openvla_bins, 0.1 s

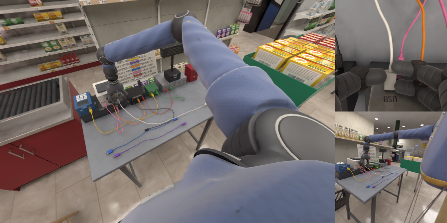R -368 -73 935, -11 64 76, -85 33 -40, 8, tips 0 -18 158, 15 9 159, -15 16 160. Base. Head -36 50. Camera 784, 0 -64 -77

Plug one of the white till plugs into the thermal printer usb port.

127 127 129 128 128 128 0 128 128 128 128 128 128 128 128 128 128 128 128 128 128
